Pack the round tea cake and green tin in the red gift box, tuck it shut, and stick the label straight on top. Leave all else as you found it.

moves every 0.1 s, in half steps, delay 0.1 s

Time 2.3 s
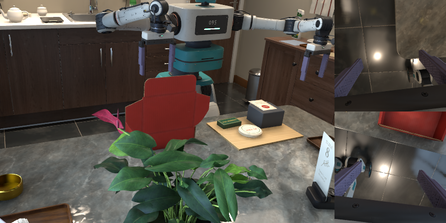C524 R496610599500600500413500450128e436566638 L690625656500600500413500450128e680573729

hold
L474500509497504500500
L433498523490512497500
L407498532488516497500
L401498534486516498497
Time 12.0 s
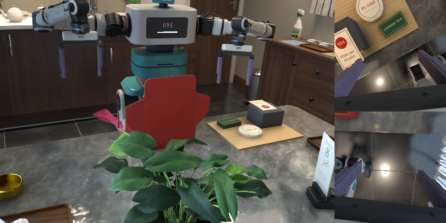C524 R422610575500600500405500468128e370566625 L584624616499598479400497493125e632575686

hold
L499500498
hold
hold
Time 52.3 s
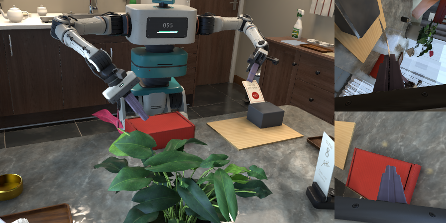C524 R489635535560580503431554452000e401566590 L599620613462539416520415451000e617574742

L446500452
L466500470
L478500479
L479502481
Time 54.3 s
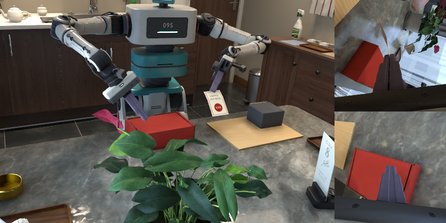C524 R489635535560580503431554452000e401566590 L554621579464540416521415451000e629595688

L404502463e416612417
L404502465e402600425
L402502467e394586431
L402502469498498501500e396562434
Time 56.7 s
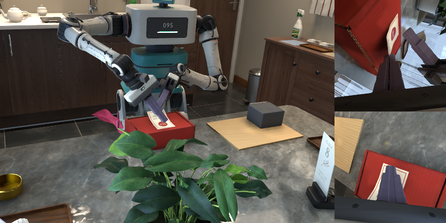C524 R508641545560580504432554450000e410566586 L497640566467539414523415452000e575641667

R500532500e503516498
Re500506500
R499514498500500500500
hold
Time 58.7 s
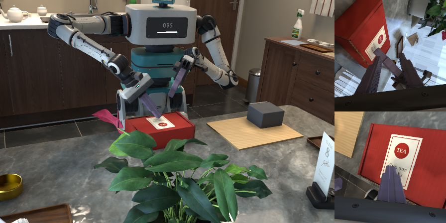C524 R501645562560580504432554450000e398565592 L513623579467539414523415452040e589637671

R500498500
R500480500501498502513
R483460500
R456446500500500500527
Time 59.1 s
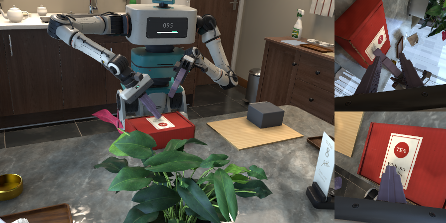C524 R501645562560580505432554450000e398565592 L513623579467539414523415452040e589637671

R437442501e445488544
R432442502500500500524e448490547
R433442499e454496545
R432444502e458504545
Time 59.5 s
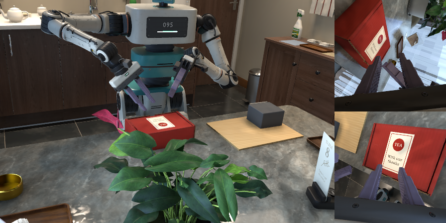C524 R489632562560580504432554450041e387562601 L513623579467539414523415452040e589637671

R450458502e473500531
R478484501
hold
L500500500
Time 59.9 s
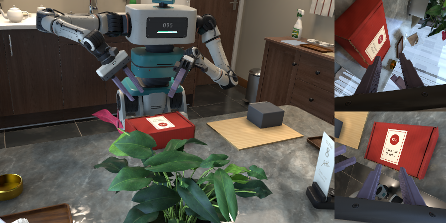C524 R479623563560580504432554450040e381562608 L513623579467539414523415452040e589637671

R500500500
hold
hold
hold
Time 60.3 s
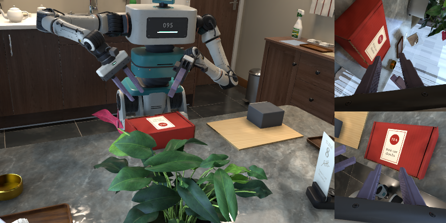C524 R479623563560580505432554450040e381562608 L513623579467539414523415452040e589637671

hold
hold
hold
hold
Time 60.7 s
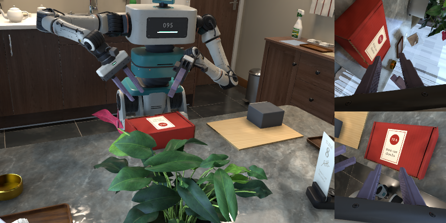C524 R479623563560580505432554450040e381562608 L513623579467539414523415452040e589637671

done
